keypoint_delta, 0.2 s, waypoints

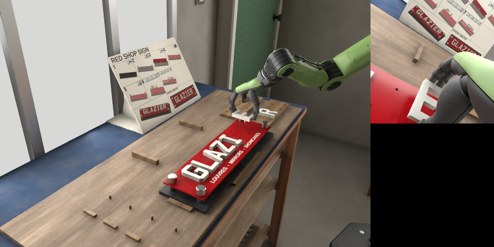R 207 473 1014, 0 100 0, -77 0 64, 65, tips 15 7 124, 24 86 125, 6 87 125, -10 43 56. Base. Camera 579, 0 45 89, 100 -1 0

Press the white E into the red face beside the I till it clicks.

R503498501487500511510500492t501517499i499491500m500490499r500499500 B532501528
